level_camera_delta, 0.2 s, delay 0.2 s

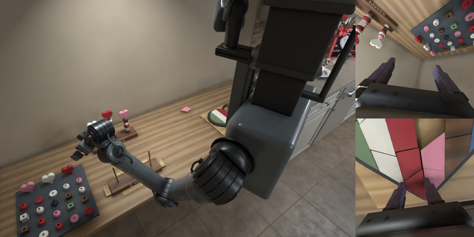R 392 857 993, 0 100 0, 84 0 55, 46. L -388 604 555, -62 71 33, -35 12 -93, 94. Base. Camera 903, -1 64 77, 100 1 0

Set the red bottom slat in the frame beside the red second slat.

R500503500500500500515 L500500500
